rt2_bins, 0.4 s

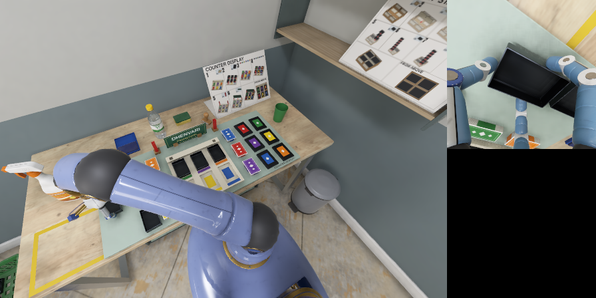R 442 412 44, 0 1 -100, 100 4 0, 72, tips 0 -43 147, 39 22 147, -38 21 147. Base. Camera 5 117 779, 52 -28 -81, -47 -88 0

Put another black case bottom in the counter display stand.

0 118 94 149 127 128 128 153 128 128 128 128 128 128 128 128 128 128 128 128
